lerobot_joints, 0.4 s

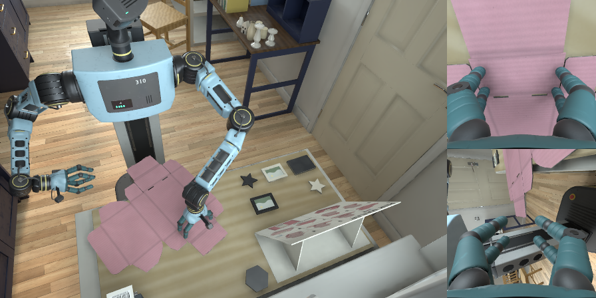R joints -47 36 23 115 -71 92 -105, 202 -231 87, -8 92 -37, 3 -37 -93, 40, tips 19 -28 131, 19 28 131, -19 28 131, -19 -28 131. L joints 71 28 -95 82 -105 74 -14, 491 113 27, 0 0 -100, 33 -94 0, 105, tips 19 59 131, 19 -62 130, -19 -62 131, -19 60 131. Torso joints 678. Base. Camera 934 -27 1051, -57 29 -77, 36 93 8
{"right_j1.pos": -46.7, "right_j2.pos": 35.7, "right_j3.pos": 23.0, "right_j4.pos": 115.4, "right_j5.pos": -71.0, "right_j6.pos": 91.8, "right_j7.pos": -104.7, "right_grip.pos": 36, "right_thumb_x.pos": 18.5, "right_thumb_y.pos": -28.1, "right_thumb_z.pos": 130.8, "right_index_x.pos": 18.6, "right_index_y.pos": 27.9, "right_index_z.pos": 130.8, "right_middle_x.pos": -18.6, "right_middle_y.pos": 27.9, "right_middle_z.pos": 130.8, "right_ring_x.pos": -18.6, "right_ring_y.pos": -27.7, "right_ring_z.pos": 130.9, "left_j1.pos": 70.8, "left_j2.pos": 28.2, "left_j3.pos": -95.4, "left_j4.pos": 81.7, "left_j5.pos": -104.9, "left_j6.pos": 73.6, "left_j7.pos": -14.3, "left_grip.pos": 94, "left_thumb_x.pos": 18.8, "left_thumb_y.pos": 58.9, "left_thumb_z.pos": 131.0, "left_index_x.pos": 18.6, "left_index_y.pos": -61.9, "left_index_z.pos": 130.5, "left_middle_x.pos": -18.6, "left_middle_y.pos": -62.1, "left_middle_z.pos": 130.5, "left_ring_x.pos": -18.6, "left_ring_y.pos": 59.8, "left_ring_z.pos": 131.0, "t1.pos": 677.5, "forward.pos": 0.0, "left.pos": 0.0, "turn_left.pos": 0.0}

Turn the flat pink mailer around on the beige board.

{"right_j1.pos": -46.5, "right_j2.pos": 35.8, "right_j3.pos": 23.0, "right_j4.pos": 115.3, "right_j5.pos": -70.9, "right_j6.pos": 91.9, "right_j7.pos": -104.5, "right_grip.pos": 36, "right_thumb_x.pos": 18.5, "right_thumb_y.pos": -28.0, "right_thumb_z.pos": 130.6, "right_index_x.pos": 18.6, "right_index_y.pos": 28.1, "right_index_z.pos": 130.5, "right_middle_x.pos": -18.6, "right_middle_y.pos": 28.0, "right_middle_z.pos": 130.5, "right_ring_x.pos": -18.6, "right_ring_y.pos": -27.3, "right_ring_z.pos": 130.5, "left_j1.pos": 71.0, "left_j2.pos": 21.6, "left_j3.pos": -96.0, "left_j4.pos": 75.0, "left_j5.pos": -104.5, "left_j6.pos": 73.7, "left_j7.pos": -24.9, "left_grip.pos": 90, "left_thumb_x.pos": 18.6, "left_thumb_y.pos": 60.2, "left_thumb_z.pos": 131.3, "left_index_x.pos": 18.6, "left_index_y.pos": -57.8, "left_index_z.pos": 132.5, "left_middle_x.pos": -18.6, "left_middle_y.pos": -57.1, "left_middle_z.pos": 132.5, "left_ring_x.pos": -18.6, "left_ring_y.pos": 57.9, "left_ring_z.pos": 131.8, "t1.pos": 676.9, "forward.pos": 0.0, "left.pos": 0.0, "turn_left.pos": 0.0}
